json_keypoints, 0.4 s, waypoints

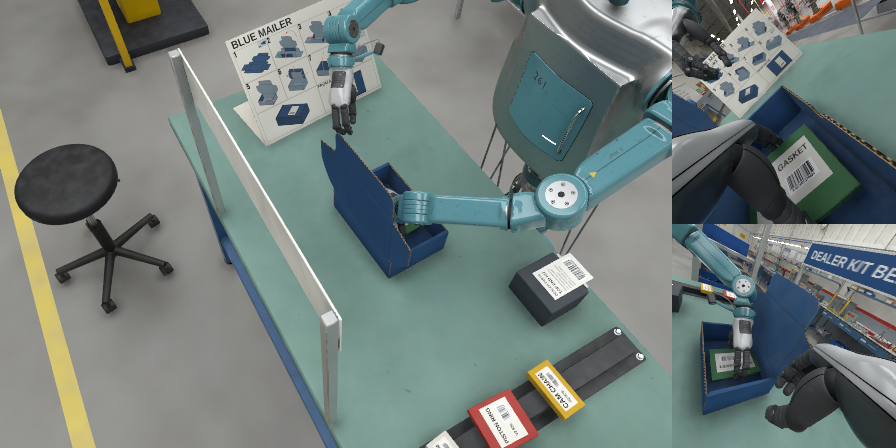R 522 -236 182, -12 25 -96, 75 66 8, 26, tips 15 26 125, 21 67 125, 4 67 125. L 524 -33 27, 0 -3 -100, -5 100 -3, 96, tips 15 16 121, 21 -108 123, 4 -108 125. Base. Camera 1007 574 1135, -27 -49 -83, -88 48 0
{"right": {"points": [535.6, -265.5, 297.7, 504.6, -251.1, 180.4, 538.8, -220.8, 184.0], "thumb": [14.9, 26.3, 124.5], "index": [21.5, 66.9, 125.5], "middle": [3.9, 67.1, 125.3]}, "left": {"points": [524.3, -29.8, 146.7, 521.1, 25.1, 25.3, 527.1, -90.7, 28.2], "thumb": [15.1, 15.5, 121.1], "index": [21.5, -107.6, 123.1], "middle": [4.5, -108.1, 124.5]}, "base": [0.0, 0.0, 0.000]}

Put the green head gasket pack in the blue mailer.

{"right": {"points": [535.4, -265.2, 297.3, 504.9, -250.9, 179.9, 538.6, -220.7, 183.6], "thumb": [14.8, 26.8, 124.5], "middle": [3.9, 67.0, 125.3]}, "left": {"points": [524.0, -29.9, 134.7, 521.2, 24.0, 13.4, 527.1, -89.7, 16.1], "thumb": [14.8, 12.1, 122.1], "index": [21.6, -103.7, 124.1], "middle": [4.6, -105.6, 125.5]}, "base": [0.2, 0.0, 0.000]}
